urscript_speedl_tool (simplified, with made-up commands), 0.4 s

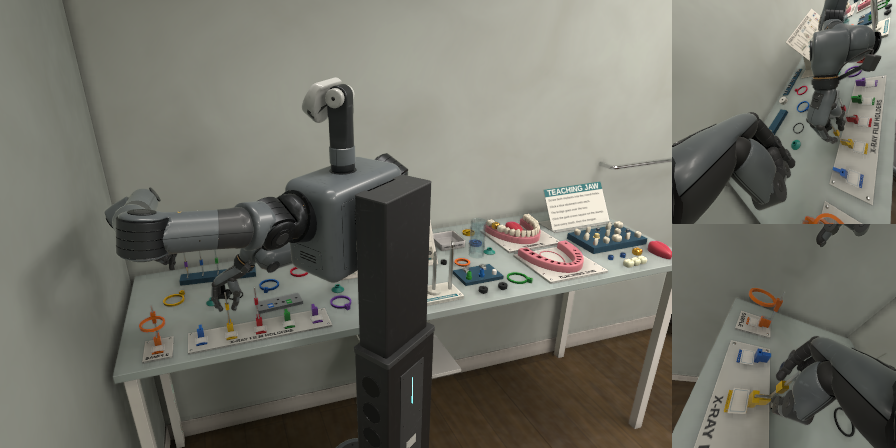R -373 819 1291, 0 99 -14, -99 2 16, 12, tips 16 27 123, 25 66 125, 6 44 75, -13 40 67. L -509 648 1247, 0 100 -1, -38 -1 -92, 0, tips 24 -43 81, 23 -47 124, 6 -44 75, -13 -40 67. Base. Camera 1754, -2 40 92, 100 4 0

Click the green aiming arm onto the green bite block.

right: speedl(in_tool([0.009, 0.003, -0.113, 0.00, 0.00, 0.00]), a=5)
right: rq_move(224)
right: set_thumb([0.003, 0.000, 0.000])
right: set_index([0.000, 0.000, 0.000])
right: set_middle([0.000, 0.000, 0.000])
right: set_ring([0.000, 0.000, 0.000])
left: speedl(in_tool([0.000, 0.000, 0.000, 0.00, 0.00, 0.00]), a=5)
left: rq_move(255)
left: set_thumb([0.000, 0.000, 0.000])
left: set_index([0.000, 0.000, 0.000])
left: set_middle([0.000, 0.000, 0.000])
left: set_ring([0.000, 0.000, 0.000])
set_base([0.000, 0.000, 0.000])
